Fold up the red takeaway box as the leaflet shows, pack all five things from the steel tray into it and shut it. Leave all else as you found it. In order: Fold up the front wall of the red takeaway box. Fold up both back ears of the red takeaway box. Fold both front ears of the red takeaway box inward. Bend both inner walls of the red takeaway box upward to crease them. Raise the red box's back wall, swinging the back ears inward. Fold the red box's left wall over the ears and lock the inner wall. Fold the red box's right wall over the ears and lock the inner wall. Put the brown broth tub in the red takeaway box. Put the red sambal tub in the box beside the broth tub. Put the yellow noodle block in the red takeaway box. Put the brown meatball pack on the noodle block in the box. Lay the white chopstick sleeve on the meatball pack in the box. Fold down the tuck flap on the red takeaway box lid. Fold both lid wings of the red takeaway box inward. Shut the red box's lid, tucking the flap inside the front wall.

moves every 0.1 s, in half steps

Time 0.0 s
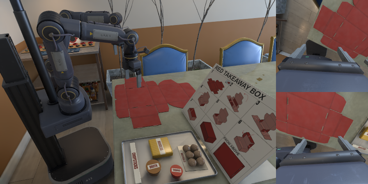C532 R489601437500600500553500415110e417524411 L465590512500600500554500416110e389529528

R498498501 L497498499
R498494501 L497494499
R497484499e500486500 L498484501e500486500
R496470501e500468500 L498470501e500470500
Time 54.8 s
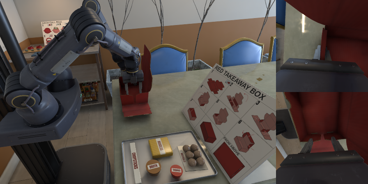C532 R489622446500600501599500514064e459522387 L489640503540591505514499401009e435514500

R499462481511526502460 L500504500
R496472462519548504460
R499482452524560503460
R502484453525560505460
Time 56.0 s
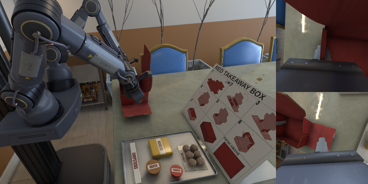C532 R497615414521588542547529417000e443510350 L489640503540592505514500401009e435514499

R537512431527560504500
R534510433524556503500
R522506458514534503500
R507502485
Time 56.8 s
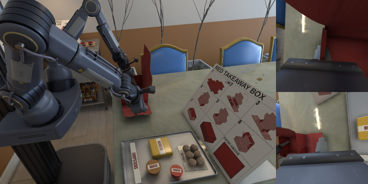C532 R504617401536581545512544411000e440513341 L489640503540592505514500401009e435514499

hold
hold
R499500503
hold
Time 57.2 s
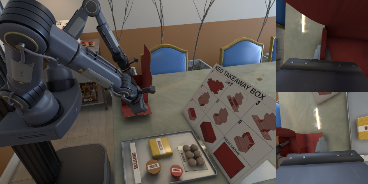C532 R504618401536581545512544411000e441513341 L489640503540592505514500401009e435514499

hold
hold
R479492534489472498540 L502500499
R462486565478446496540 L503498498
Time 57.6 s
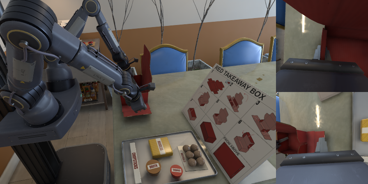C532 R503617404533583546520541411000e441512343 L489640503540591505514500401009e435514500

R455484577472436495540e515484550 L503498498
R456486574472436495540
R458488573472434495540
R461492568472436495540 L503498501501500497500
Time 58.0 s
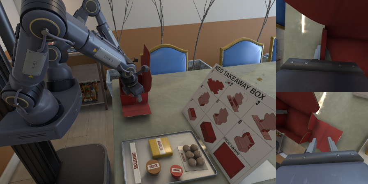C532 R494614420515591539562522425039e444509354 L489639503540591505513499401009e435514500

R471496561473438496540
R477500559473436496537
R485504552473436496500
R489508548472436495500 L502500499
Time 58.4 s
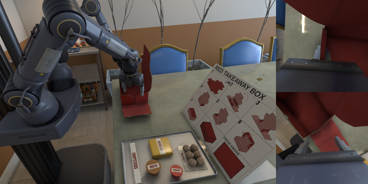C532 R489614434501598521593506465090e451511367 L489639503540591505513500401009e435514500

R494512545474436494500
R496514544475438495500
R497522538478448496500
R498532528483460497500
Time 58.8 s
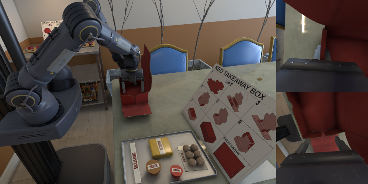C532 R488618442499600505600501504090e457518381 L489639503540591505513500401009e435513499

R497532514491478497500
R498524504496492498495
R498514501
R500508500500502500490
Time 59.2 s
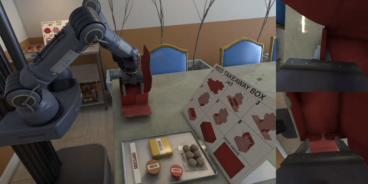C532 R488623444500600500599500514090e459521386 L489640503540592505514500401009e435514499

R499508506
R497508509501500502484
R498508508
R501506502502500499495
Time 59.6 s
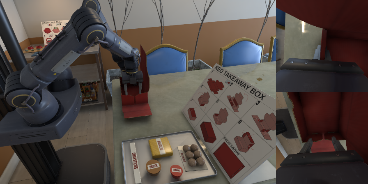C532 R488624446499600500599501514068e459522387 L489640503540591505514500401009e435514499

R500506500
hold
hold
hold
